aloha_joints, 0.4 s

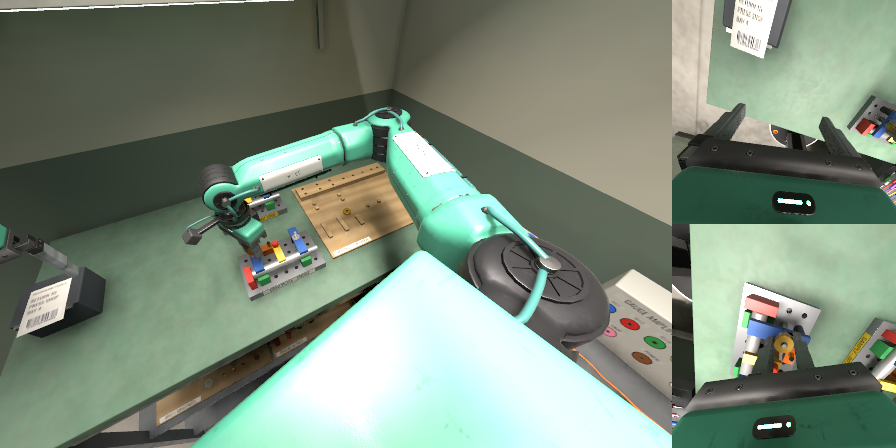R joints 87 34 -94 111 -95 86 150, 514 -98 956, 0 -1 -100, 95 31 0, 27. L joints 98 48 -87 105 -82 98 -123, 566 238 1093, 0 0 -100, 0 -100 0, 110. Torso joints 652. Base. Head -40 48. Camera 116 -50 1441, 51 -43 -75, -64 -77 0
[1.710, 0.845, -1.510, 1.835, -1.440, 1.703, -2.140, 1.00, 1.521, 0.586, -1.635, 1.946, -1.650, 1.504, 2.623, 0.24, 0.652, 0.000, 0.000, 0.000, -0.695, 0.843]

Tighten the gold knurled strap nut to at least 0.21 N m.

[1.710, 0.845, -1.511, 1.836, -1.440, 1.703, -2.139, 1.00, 1.509, 0.590, -1.620, 1.950, -1.662, 1.512, 2.935, 0.00, 0.652, 0.000, 0.000, 0.000, -0.694, 0.843]
